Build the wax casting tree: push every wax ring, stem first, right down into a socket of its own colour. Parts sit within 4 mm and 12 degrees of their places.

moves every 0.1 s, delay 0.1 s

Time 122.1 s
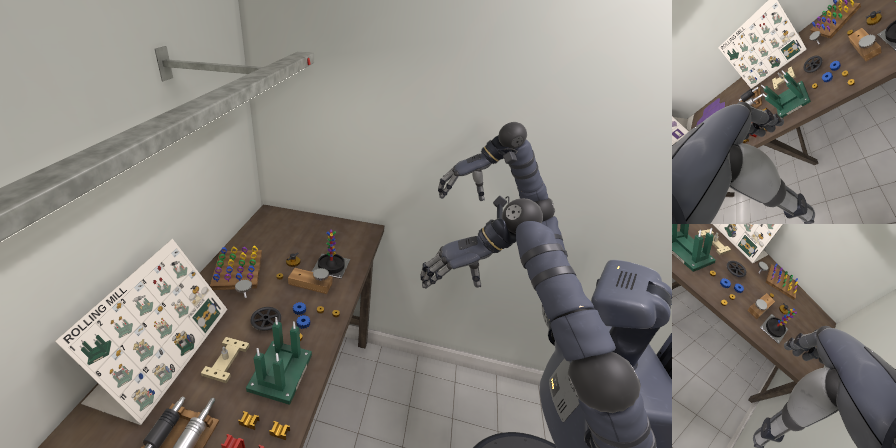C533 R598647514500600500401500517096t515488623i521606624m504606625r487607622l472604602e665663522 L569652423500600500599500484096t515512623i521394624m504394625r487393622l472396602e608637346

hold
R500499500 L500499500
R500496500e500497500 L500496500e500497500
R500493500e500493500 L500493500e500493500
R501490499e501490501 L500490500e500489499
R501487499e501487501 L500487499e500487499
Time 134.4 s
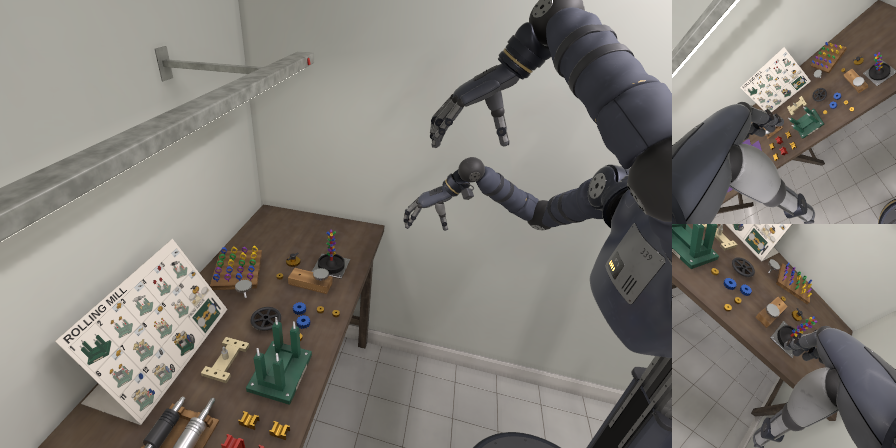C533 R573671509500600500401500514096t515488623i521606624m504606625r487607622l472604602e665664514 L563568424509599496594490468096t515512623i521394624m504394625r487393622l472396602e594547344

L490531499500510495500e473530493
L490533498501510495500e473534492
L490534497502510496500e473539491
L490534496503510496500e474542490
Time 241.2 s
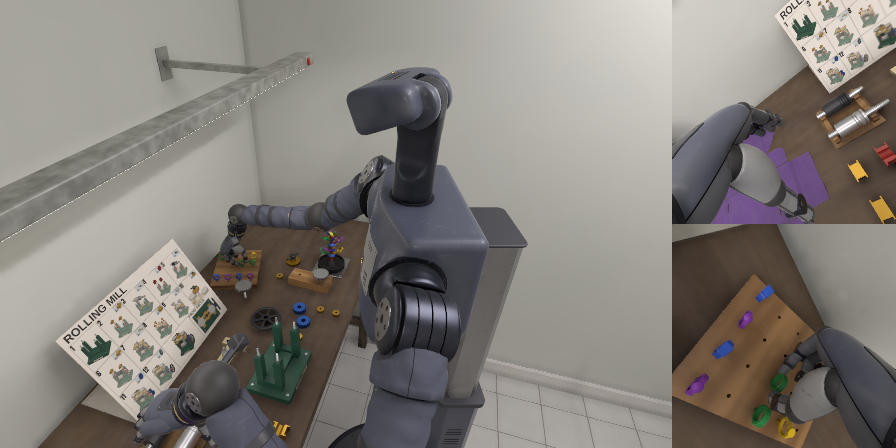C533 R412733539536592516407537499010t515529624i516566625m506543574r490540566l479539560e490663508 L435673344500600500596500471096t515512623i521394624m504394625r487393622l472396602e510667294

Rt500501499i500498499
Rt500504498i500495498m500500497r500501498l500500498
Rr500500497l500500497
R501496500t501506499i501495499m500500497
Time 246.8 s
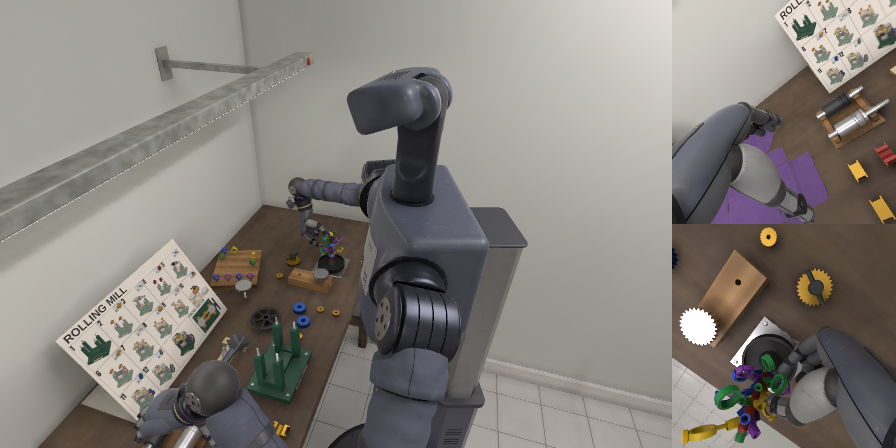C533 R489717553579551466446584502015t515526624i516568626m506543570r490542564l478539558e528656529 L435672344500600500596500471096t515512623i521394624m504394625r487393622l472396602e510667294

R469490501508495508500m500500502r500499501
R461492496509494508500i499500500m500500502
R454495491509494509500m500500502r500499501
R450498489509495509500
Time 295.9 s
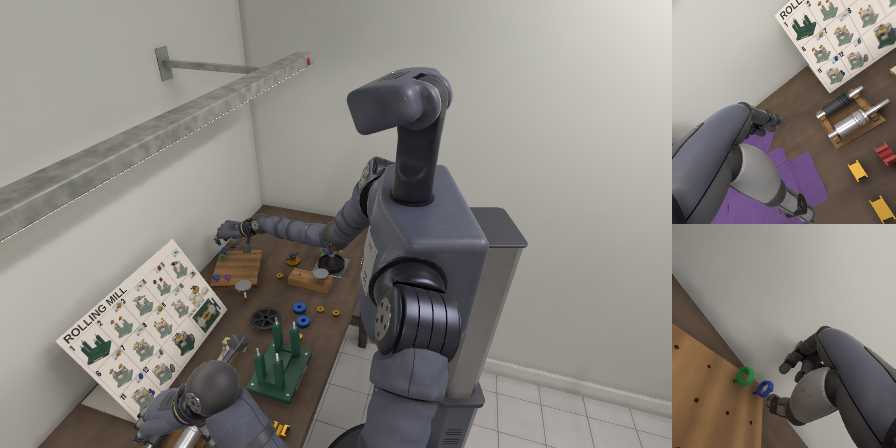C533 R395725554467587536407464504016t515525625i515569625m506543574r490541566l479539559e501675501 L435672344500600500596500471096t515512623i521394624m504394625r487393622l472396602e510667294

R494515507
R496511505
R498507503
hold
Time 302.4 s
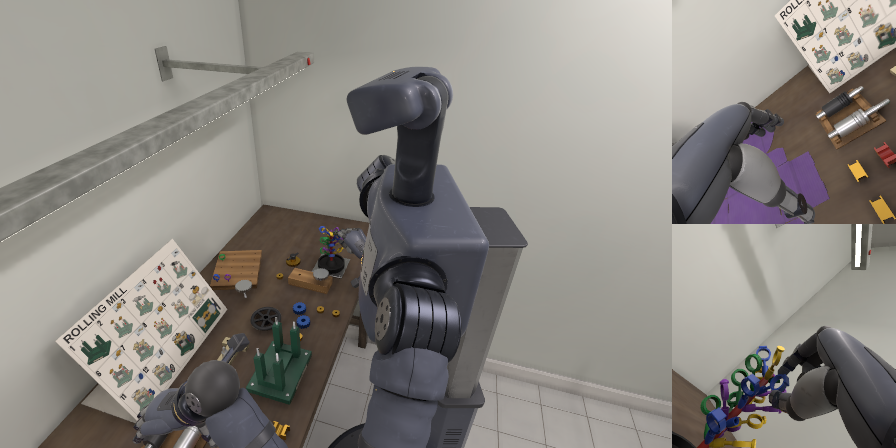C533 R504706541449533579460409513009t514530625i515565626m506544566r490542559l479541554e591665464 L435673344500600500596500471096t515512623i521394624m504394625r487393622l472396602e510667294

Rt500496500i500504500
Rt501496500i500503500m500500502r500499503l500500502
Rt501497500i500501500m500501504r500499505
hold
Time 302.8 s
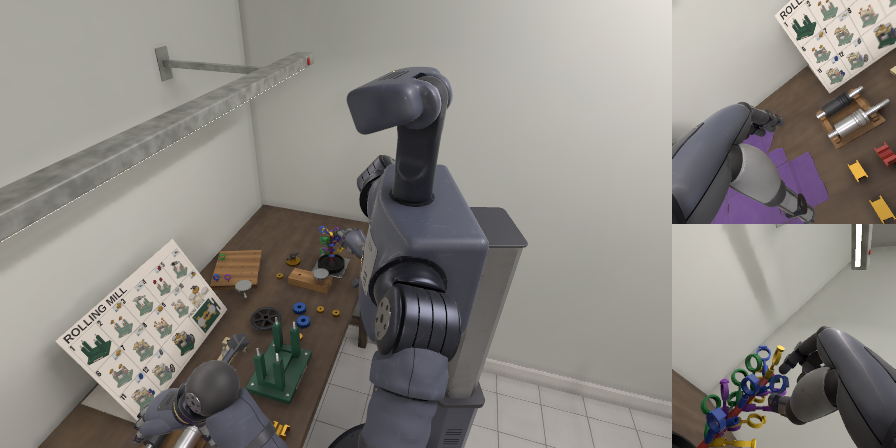C533 R504706541449533579460409513015t514526625i515569626m506544567r490542560l479541554e591665464 L435672344500600500596500471096t515512623i521394624m504394625r487393622l472396602e510667294

Rm500501504r500499503l500500502
R501500499m500500502r500500502
R504498495m500500502r500500502l500500502
R507495489500499499500m500500502
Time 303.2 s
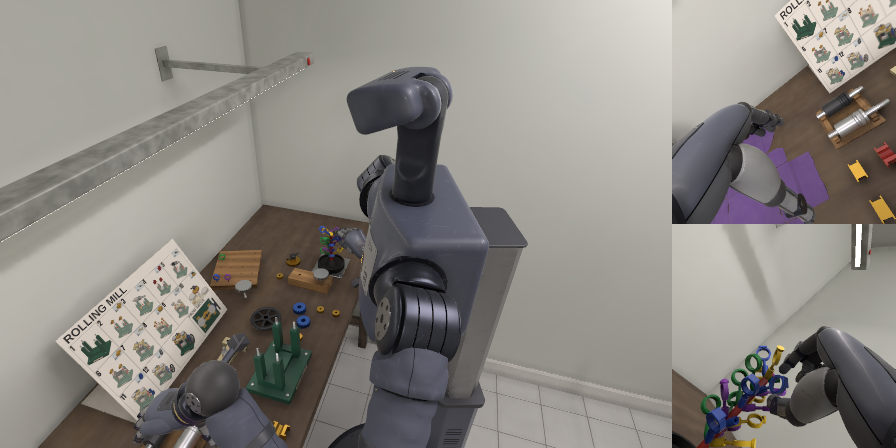C533 R504706541449533579460409513017t514525625i515569626m506544571r490540564l478540557e591664464 L435672344500600500596500471096t515512623i521394624m504394625r487393622l472396602e510667294

R509491482499496496500t501500500
R507489476497493492500l500499501
R491492474496490488500m500499501
R472497476496488486500
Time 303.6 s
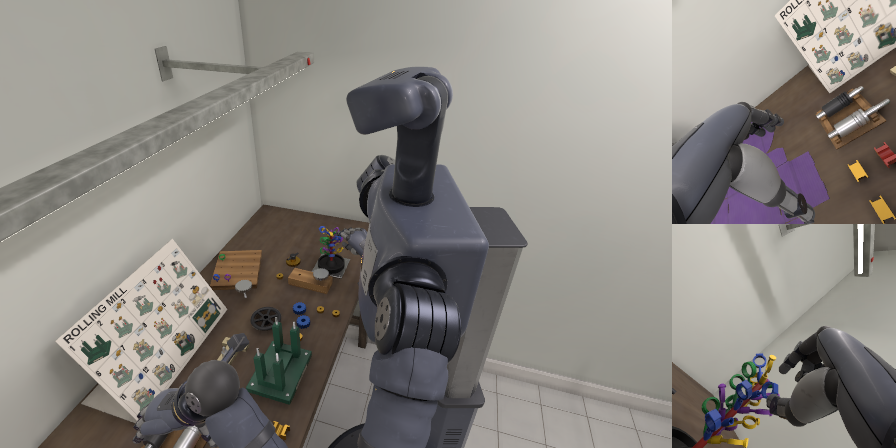C533 R507703533447538575454412512017t515525625i515569626m506544573r490541566l478540558e597657461 L435673344500600500596500471096t515512623i521394624m504394625r487393622l472396602e510667294

R458503481495487486500
R452508486495488487500l501500501
R450511490496489488500
R450513491496489488500
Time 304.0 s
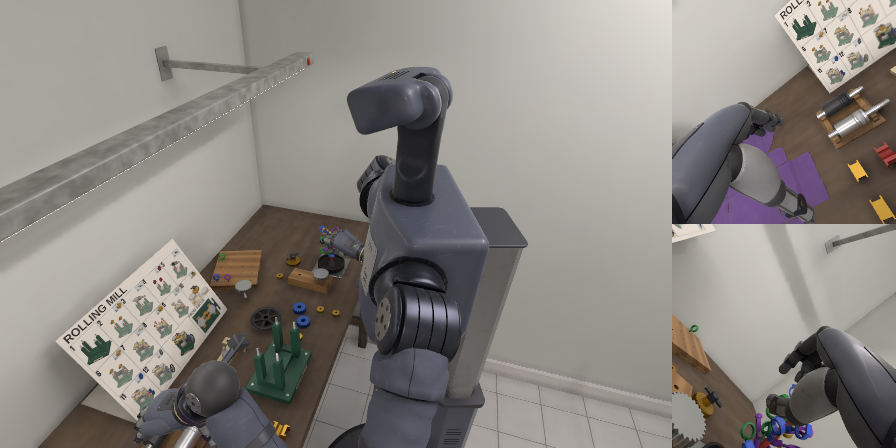C533 R491705524444555562435424508016t515525625i515569626m506543574r490541566l478539559e597657464 L435672344500600500596500471096t515512623i521394624m504394625r487393622l472396602e510667294

R449513492496490488500
R449513494496491489500
R449513494496491490500
R448513494496491490500
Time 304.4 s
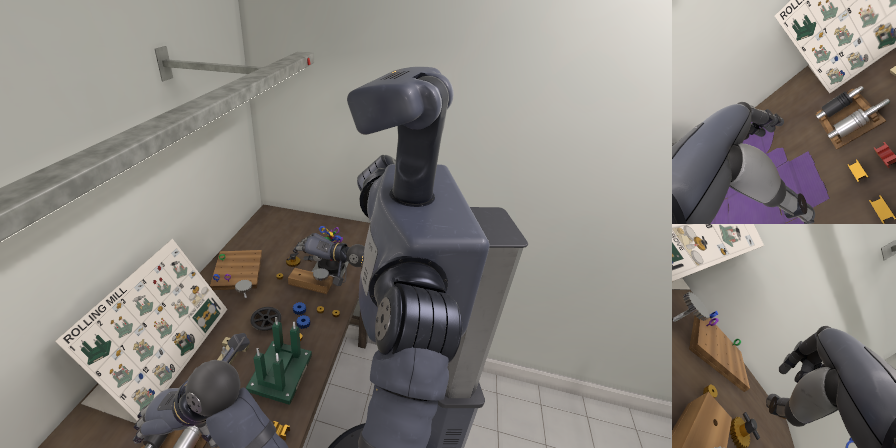C533 R469711520446567551422437501016t515525625i515569626m506543574r490541566l479540560e584671468 L435672344500600500596500471096t515512623i521394624m504394625r487393622l472396602e510667294

R448512495496492491500e451531505
R448510495497493492500
R448509495497493492500
R447509495497493492500e449515517
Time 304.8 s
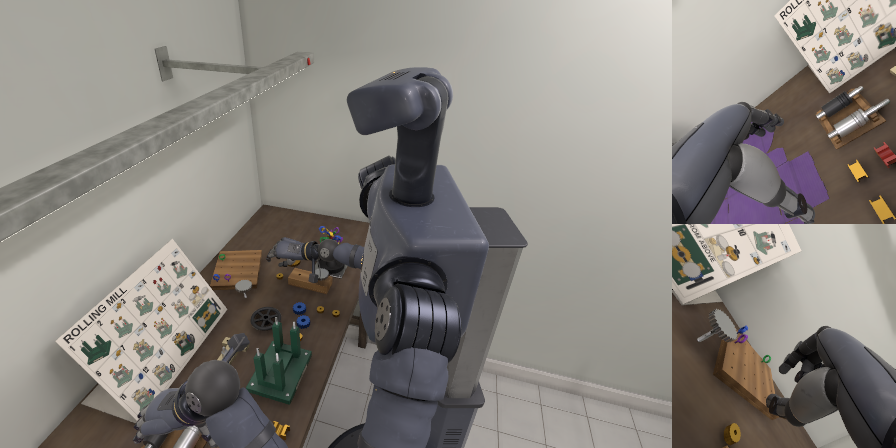C533 R446716518450577541415448494016t515525625i515569626m506543574r490541566l479540560e564684470 L435673344500600500596500471096t515512623i521394624m504394625r487393622l472396602e510667294

R447508496497494493500e452508528
R448507497498494494500e453502531
R454507498498495494500e455499525
R461507498498495494500e459498519
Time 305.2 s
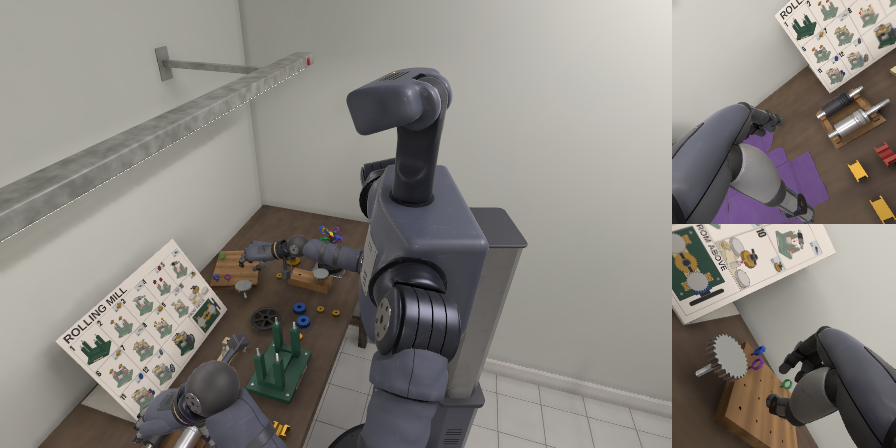C533 R423720516456583533410457487016t515525625i515569626m506543574r490541566l479540560e542688481 L435672344500600500596500471096t515512623i521394624m504394625r487393622l472396602e510667294

R471507500498496495500
R481507501499497497500
R491504501
hold
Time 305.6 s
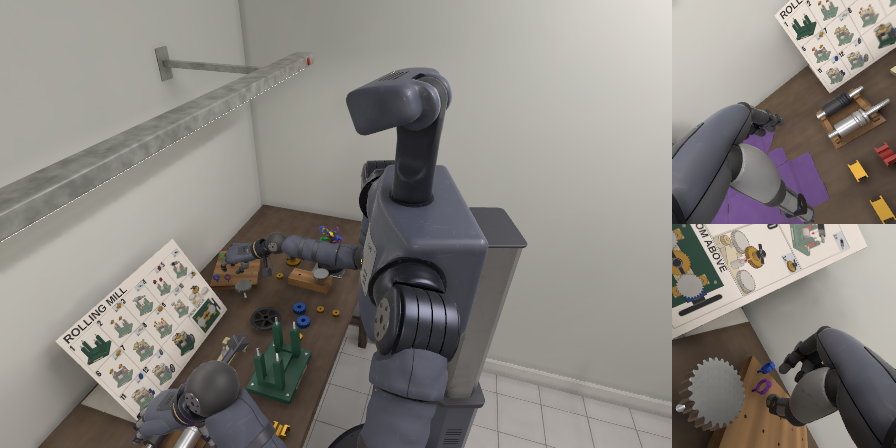C533 R410724516460587528408464483016t515525625i515569626m506543574r490541566l479540560e527687488 L434673344500600500596500471096t515512623i521394624m504394625r487393622l472396602e510667294

R500500500
hold
hold
Re503494515
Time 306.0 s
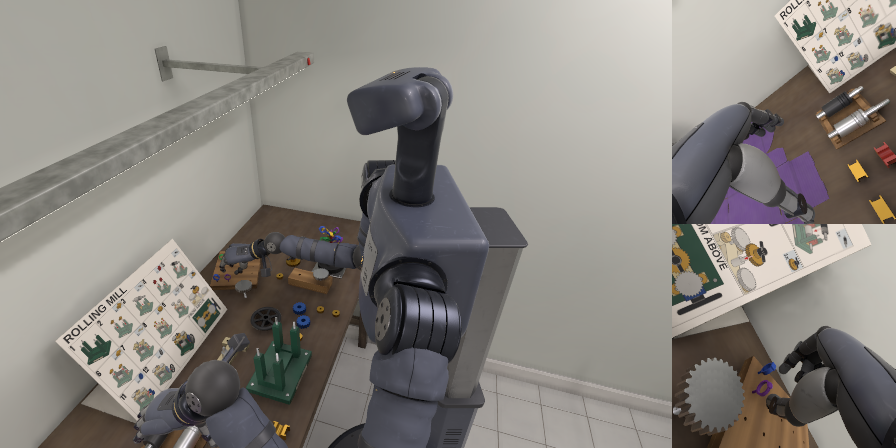C533 R409724516460587528408464482016t515525625i515569626m506543574r490541566l479540560e527687488 L435672344500600500596500471096t515512623i521394624m504394625r487393622l472396602e510667294

Re506489529
R501500500e505486533
Re503485531
Re501484528
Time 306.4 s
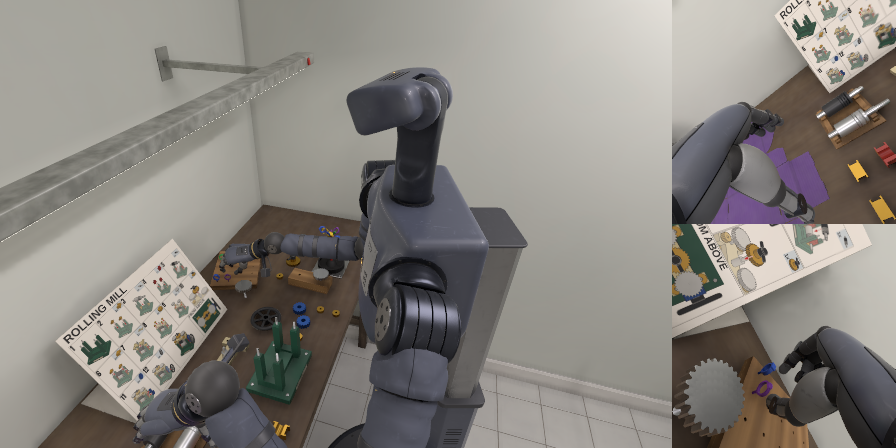C533 R409724516460587528408464482016t515525625i515569626m506543574r490541566l479540560e529683497 L435673344500600500596500471096t515512623i521394624m504394625r487393622l472396602e510667294

Re499484526
R500500500e498484525
Re497483523
Re496483521
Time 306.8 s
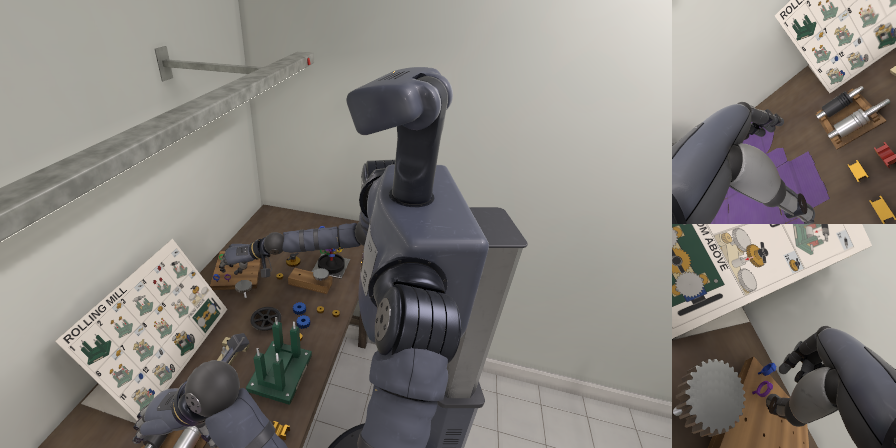C533 R409724516460587529408464482016t515525625i515569626m506543574r490541566l479540560e529676509 L435673344500600500596500471096t515512623i521394624m504394625r487393622l472396602e510667294

Re495483520
Re494485518
hold
hold
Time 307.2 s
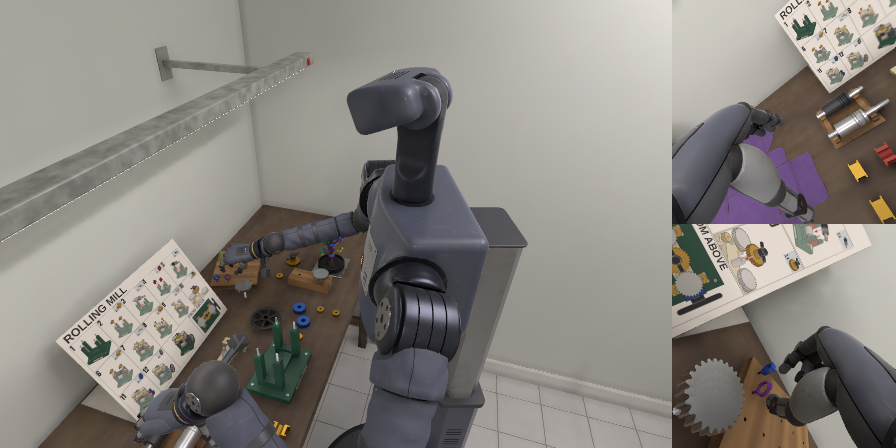C533 R409724516460587529408464482016t515525625i515569626m506543574r490541566l479540560e527669517 L435673344500600500596500471096t515512623i521394624m504394625r487393622l472396602e510667294

hold
R496498499500499493500
R493498498501499488500
R495498500501500491500
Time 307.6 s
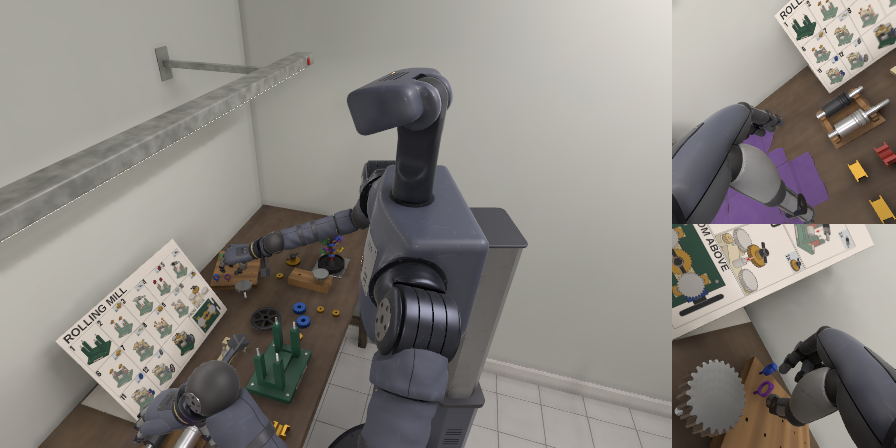C533 R409724515463589528407467482016t515525625i515569626m506543574r490541566l479540560e524666520 L435672344500600500596500471096t515512623i521394624m504394625r487393622l472396602e510667294

hold
hold
R501499500
hold
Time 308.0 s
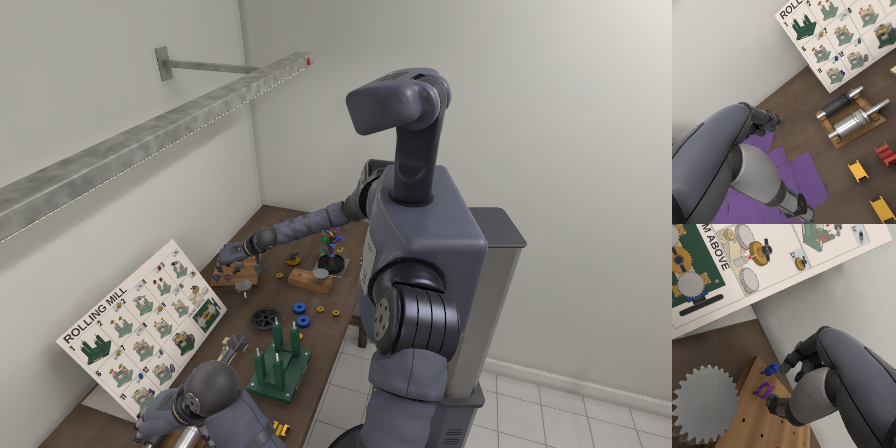C533 R408724515471591529405475482016t515525625i515569626m506543574r490541566l479540560e520663523 L434673344500600500596500471096t515512623i521394624m504394625r487393622l472396602e510667294

hold
hold
R499500500
hold
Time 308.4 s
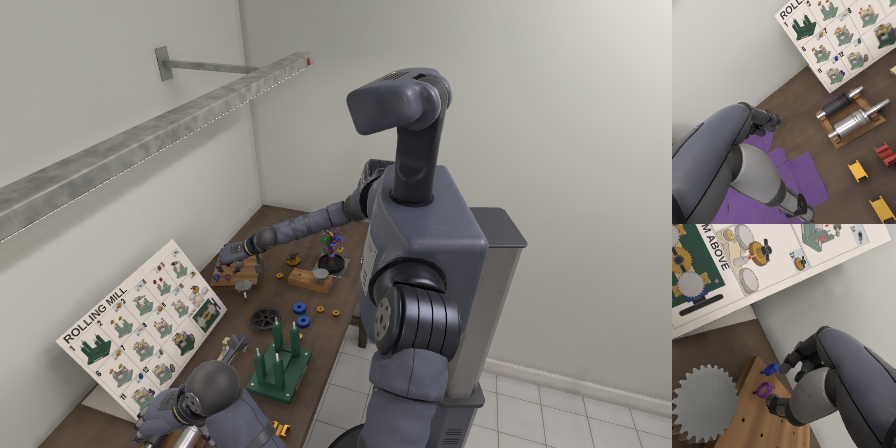C533 R408724515471591529405475482016t515525625i515569626m506543574r490541566l479540560e520663523 L434673344500600500596500471096t515512623i521394624m504394625r487393622l472396602e510667294

R500500500
hold
hold
R498508502
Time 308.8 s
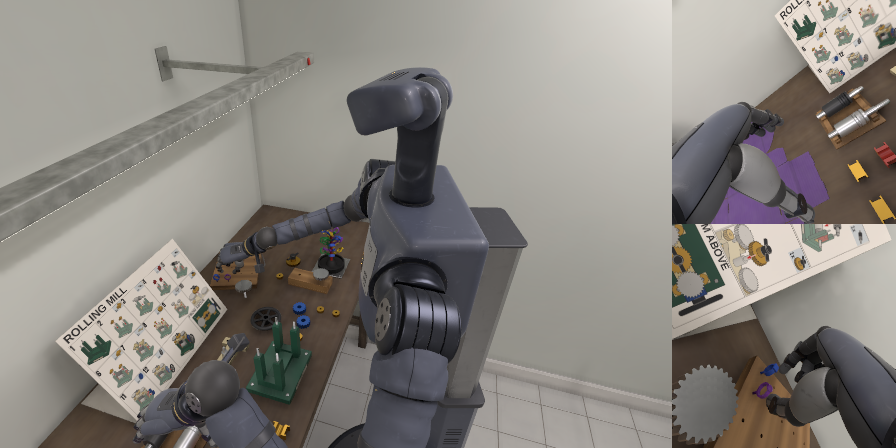C533 R407724515470591529405475482016t515525625i515569626m506543574r490541566l479540560e520663523 L435672344500600500596500471096t515512623i521394624m504394625r487393622l472396602e510667294

R496516505
R495518506
R495515505
R497511503
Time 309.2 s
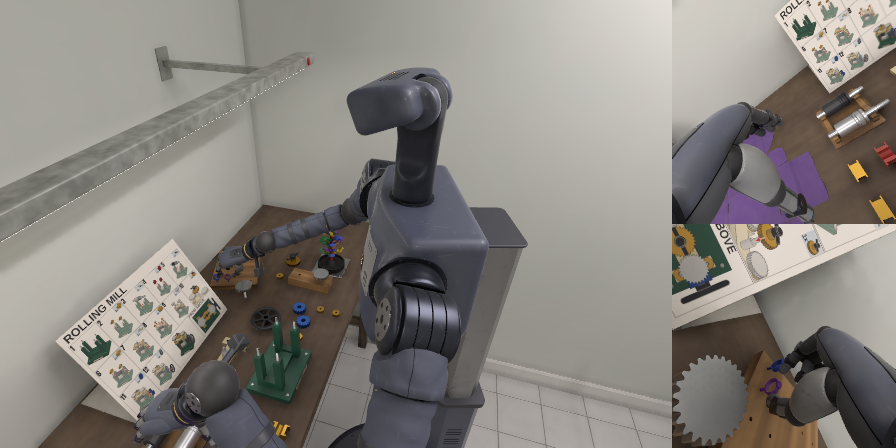C533 R406730517471591529405475482016t515525625i515569626m506543574r490541566l479540560e518665520 L435672344500600500596500471096t515512623i521394624m504394625r487393622l472396602e510667294

R498507502
R499504501
hold
hold
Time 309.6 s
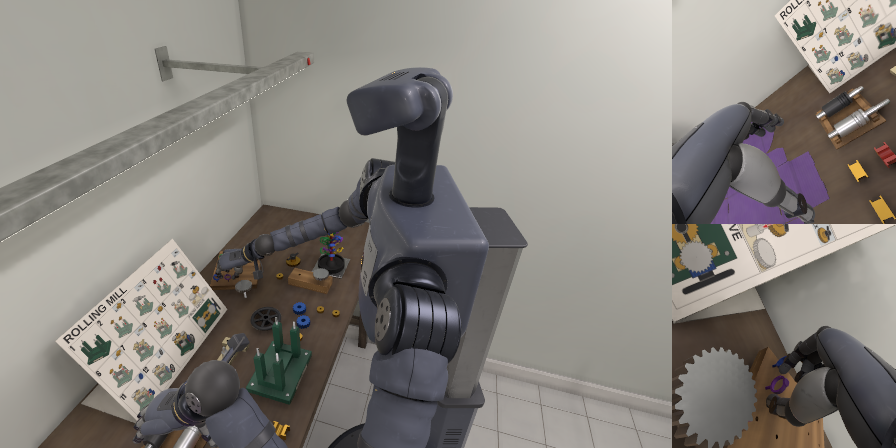C533 R405733518471591529405475482016t515525625i515569626m506543574r490541566l479540560e516666519 L435672344500600500596500471096t515512623i521394624m504394625r487393622l472396602e510667294

hold
hold
hold
R501499500
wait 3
Rt500506500i500493500
hold
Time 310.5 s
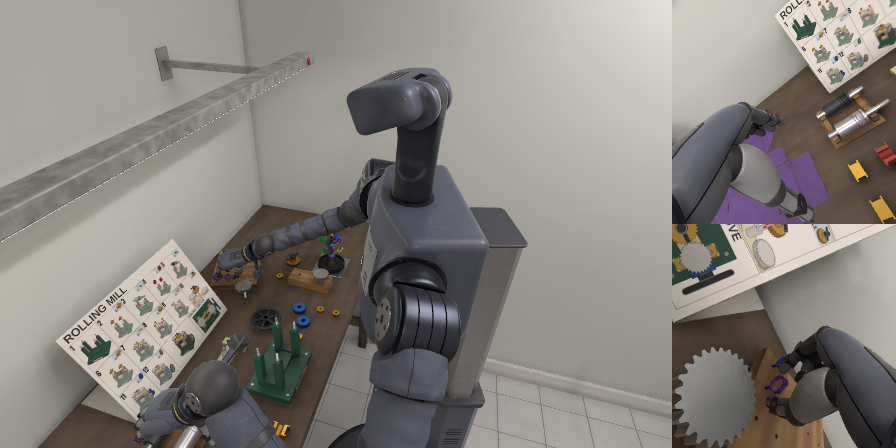C533 R405733518470591529405475482016t515525625i515569626m506543574r490541566l479540560e516666519 L435672344500600500596500471096t515512623i521394624m504394625r487393622l472396602e510667294

Ri500493500
Rt499500499i500497499
Rt500505499i501493498m500500499r500500499l500500499
Rt500506498i501493498m500500497r500500497l500500497
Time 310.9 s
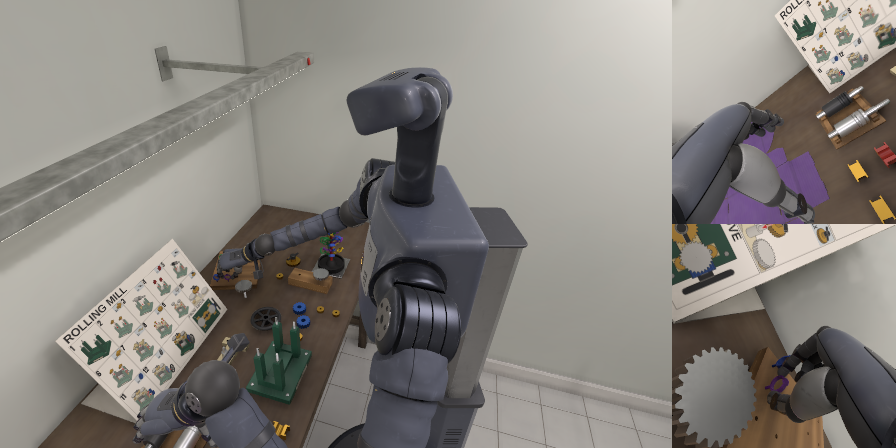C533 R405733518470591529405475482010t515529625i515563626m506543574r490541566l479540560e516666519 L435672344500600500596500471096t515512623i521394624m504394625r487393622l472396602e510667294

R500496500t501507498
R500490500m500500497r500500497
R502483501500502499500m500500497r500500497l501501498
R504479502499505497500m500500497l501501498
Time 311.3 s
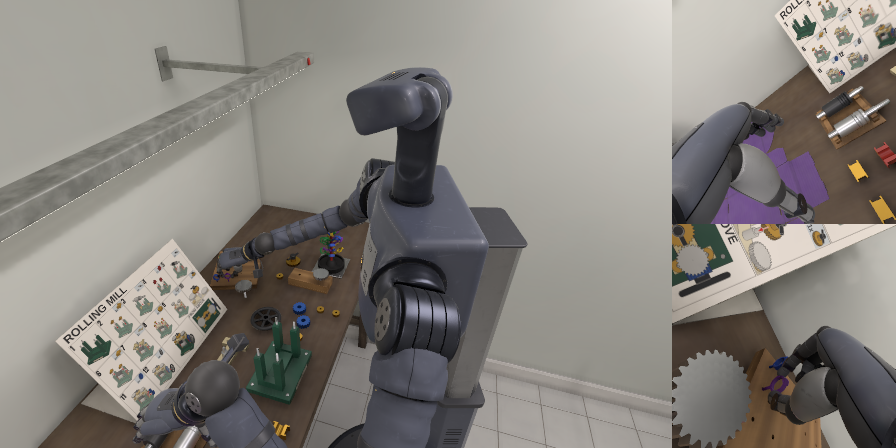C533 R405731518470591529405475482009t515529624i515562626m507543571r490541563l479540557e517665520 L435673344500600500596500471096t515512623i521394624m504394625r487393622l472396602e510667294

R508478505497508496500
R512480509496511495500t500506499m500500497r500501498l500500498
R517484514496513494500
R520487515496514494500
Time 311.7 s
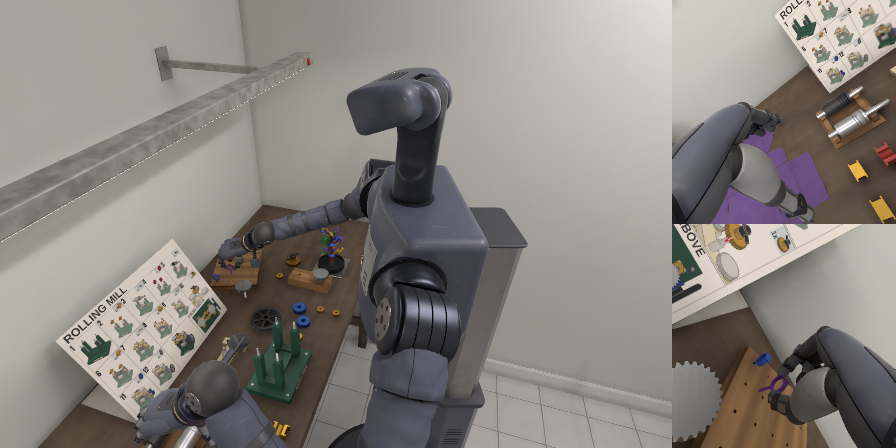C533 R409722521479594528402480494009t515529624i515562626m507544568r490541560l479541555e519661524 L435673344500600500596500471096t515512623i521394624m504394625r487393622l472396602e510667294

R521487517496514494500
R521488517495514493500
R522489519495514493500e507484512
R523489520495514493500
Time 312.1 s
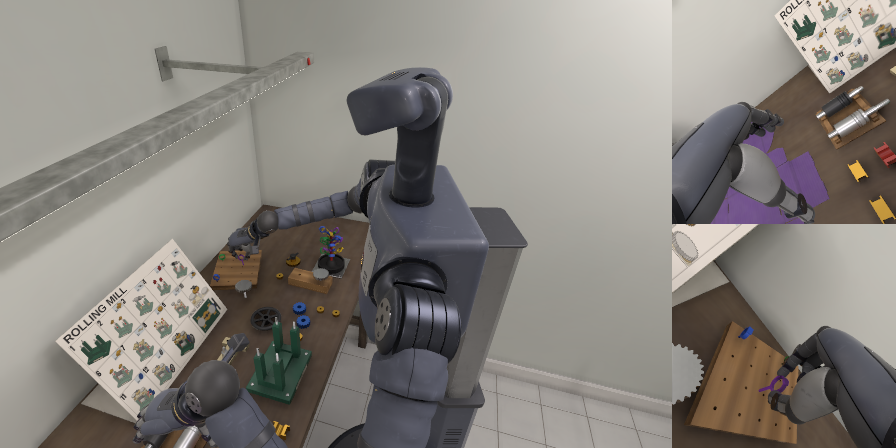C533 R418716528493597525402489516009t515529624i515562626m507544566r490541559l479540554e523657528 L435672344500600500596500471096t515512623i521394624m504394625r487393622l472396602e510667294

R524489521495515493500
R524489522495515493500
R525489523495515493500
R526489524495516493500
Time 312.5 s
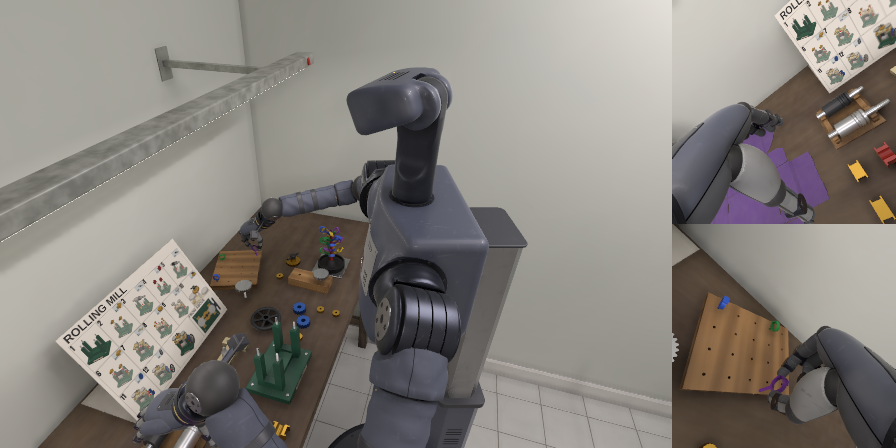C533 R429712536508598517407501537009t515529624i515562626m507544566r490541559l479540554e527650533 L435672344500600500596500471096t515512623i521394624m504394625r487393622l472396602e510667294

R527489525495516492500
R529488525495516492500
R531487525495516492500
R533487523494517492500
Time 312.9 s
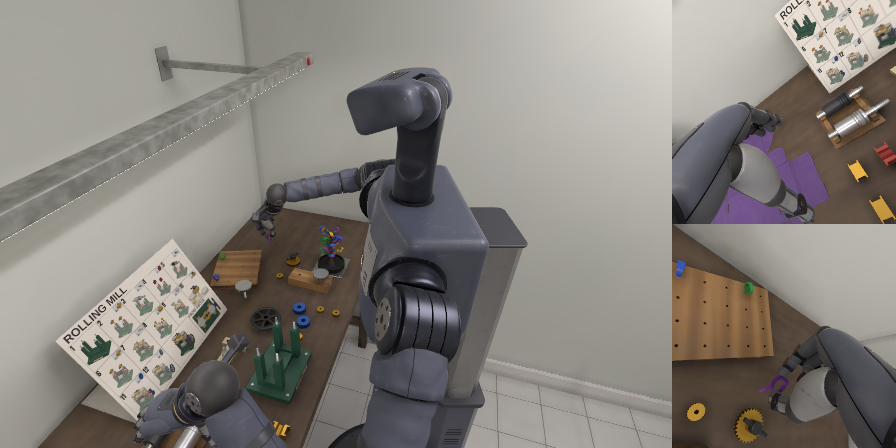C533 R442707547521598505420514558009t515529624i515562626m507544566r490541559l479540554e531641537 L435673344500600500596500471096t515512623i521394624m504394625r487393622l472396602e510667294

R536487521494517492500
R539487519495516492500
R542487518495516492500
R544488516495517492500
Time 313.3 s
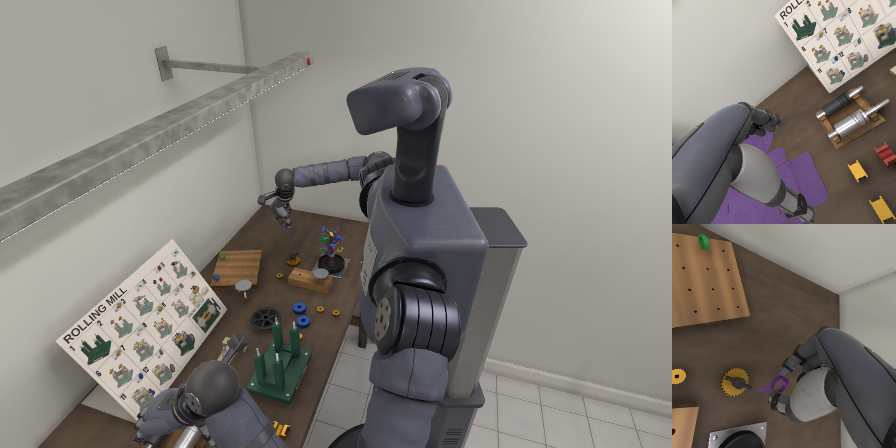C533 R458701555531594490439528574009t515529624i515562626m507544566r490541559l479540554e538634539 L435673344500600500596500471096t515512623i521394624m504394625r487393622l472396602e510667294

R547490515494517492500
R550491514494517492500
R549493512495517491500
R544495510495516491500t502506499m500501500
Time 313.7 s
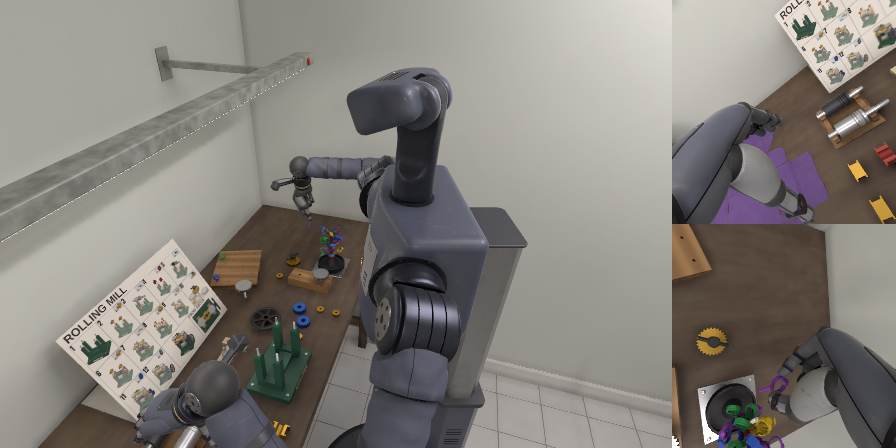C533 R478696561537589473463541583009t515529624i515562626m507544566r490541559l479540554e549638536 L435673344500600500596500471096t515512623i521394624m504394625r487393622l472396602e510667294

R535497506495515492500e511500497
R526501502495514493500
R516502501496510495500
R506501500498505497500
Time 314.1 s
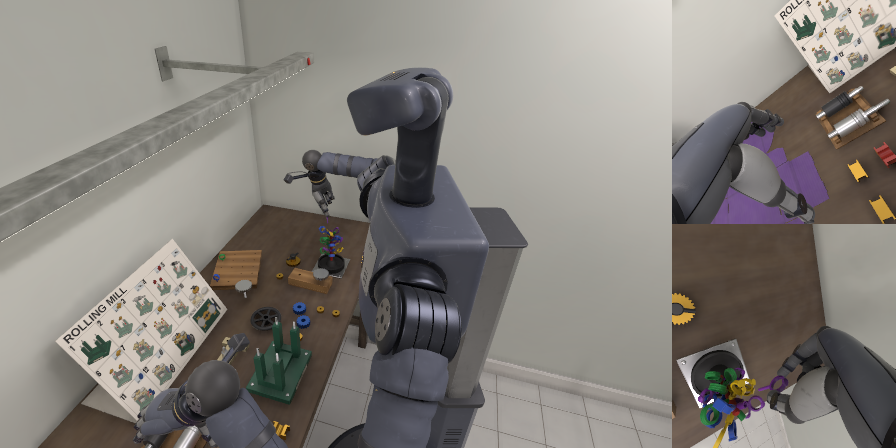C533 R494694563538582458488550586009t516529624i515562626m507544566r490541559l479540554e554639534 L435672344500600500596500471096t515512623i521394624m504394625r487393622l472396602e510667294

R501500500500501499500
hold
hold
R501502491501499499500
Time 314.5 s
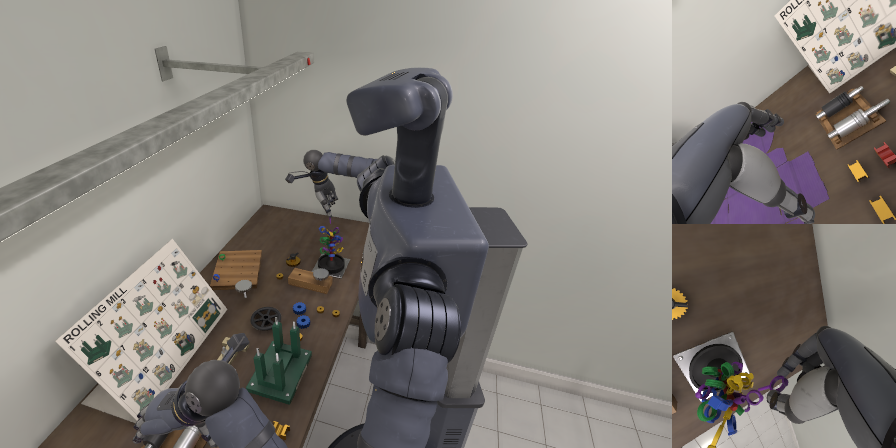C533 R495695563538581455492552585009t516529624i515562626m507544566r490541559l479540554e554639534 L435672344500600500596500471096t515512623i521394624m504394625r487393622l472396602e510667294

R501504484502499499500t499506498
R501505486
R500505491
R500505495
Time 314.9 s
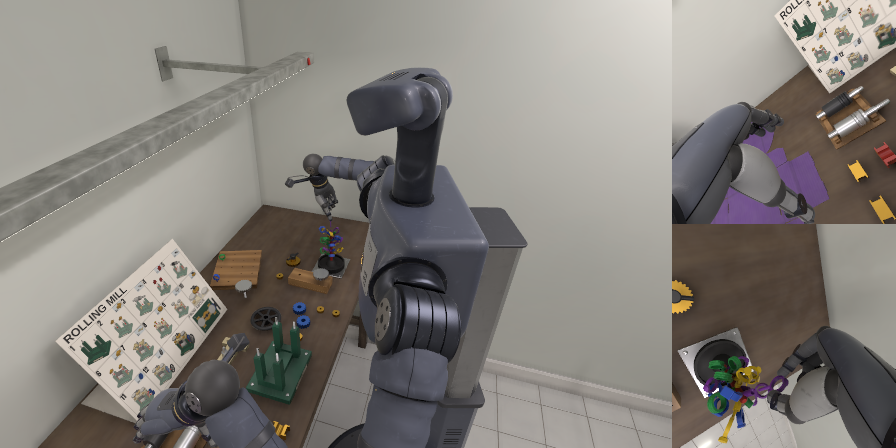C533 R496696559539581456492550586009t516529624i515562626m507544566r490541559l479540554e556640533 L435672344500600500596500471096t515512623i521394624m504394625r487393622l472396602e510667294

R500504496
R500504496
R500504496
R501504496
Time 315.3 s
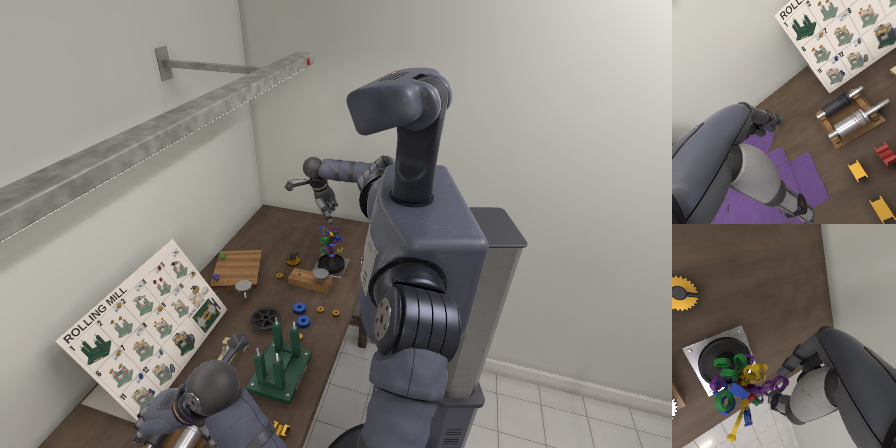C533 R496698557539581456492550586009t515529624i515562626m507544566r490541559l479540554e556641532 L435672345500600500596500471096t515512623i521394624m504394625r487393622l472396602e510667294

R501503496
hold
hold
hold
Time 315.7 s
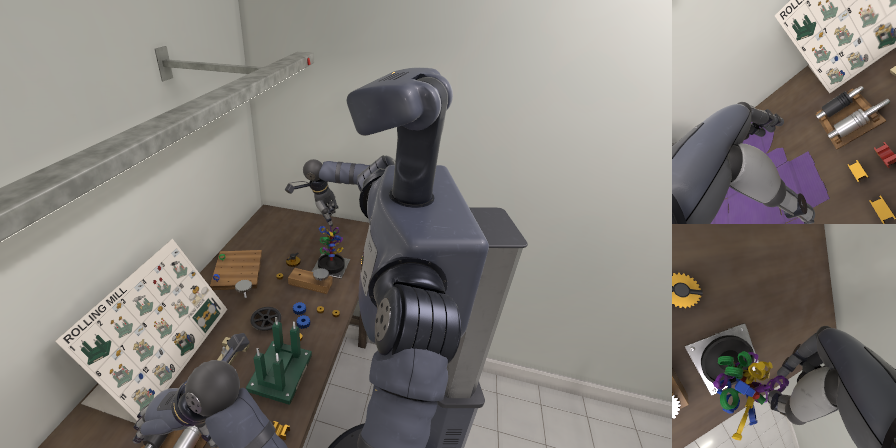C533 R496699555539581456492550586009t515529624i515562626m507544566r490541559l479540554e557642532 L435672344500600500596500471096t515512623i521394624m504394625r487393622l472396602e510667294

Rt500503499i500497499
Rt500501500i500499500
Rt500498500i500501500
Rt500497500i500503500
Rt500496500i500504500
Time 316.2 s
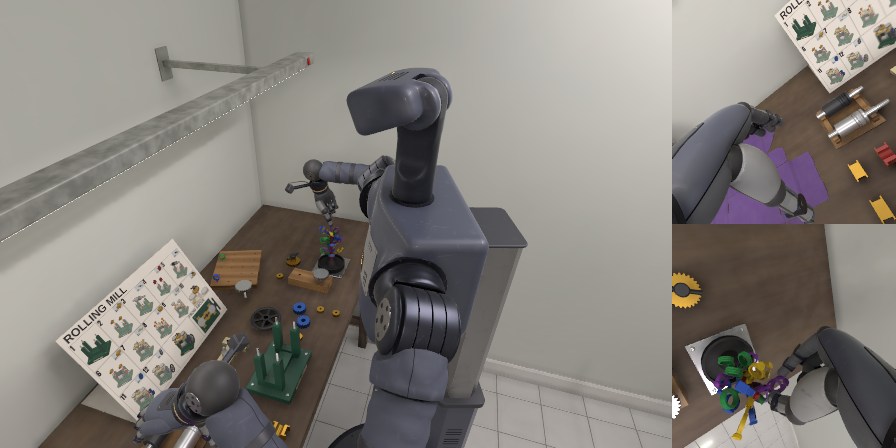C533 R496699555539581456492550586011t515528624i515563626m507544566r490541559l479540554e557642532 L435672344500600500596500471096t515512623i521394624m504394625r487393622l472396602e510667294

hold
Rt500499500i500504500m500499503r500500502l500500502
Ri500502499m500498504l501498503
R499498501m500499504
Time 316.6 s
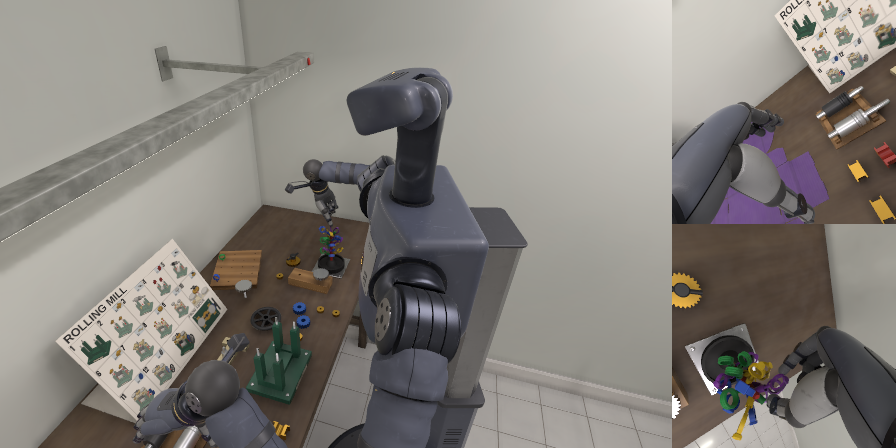C533 R496699555539581456492550586016t515525624i515567626m507544567r490541560l478540554e557642532 L435672344500600500596500471096t515512623i521394624m504394625r487393622l472396602e510667294

R497493504m500499503r500500502l501499503
R494488506501497501500m500500502r500500502l500500502
R493487506502492503500m500500502
R490489504503487504500m499500502r500500502l500500502
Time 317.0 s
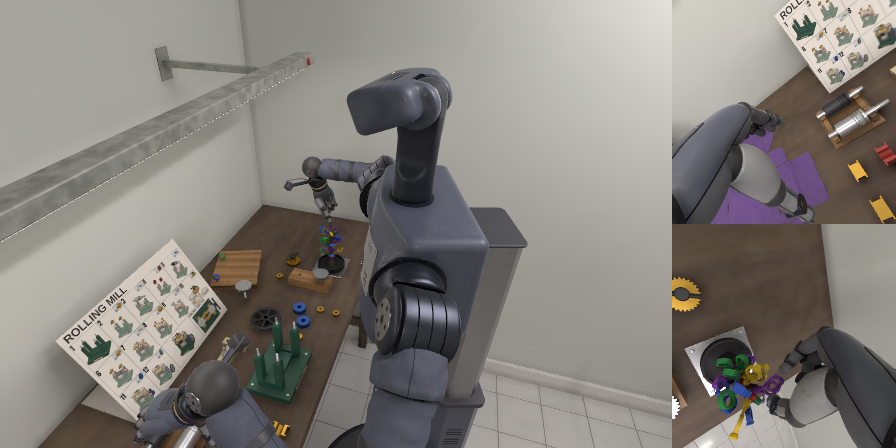C533 R495696557539582457490550586016t515525624i515569625m507542571r490541563l479539558e556641533 L435672344500600500596500471096t515512623i521394624m504394625r487393622l472396602e510667294

R486492502504484506500
R482496500504482507500m500501502r500500502
R480500498504482506500r500499501e500495502
R478502496504483506500m500501501r500499501
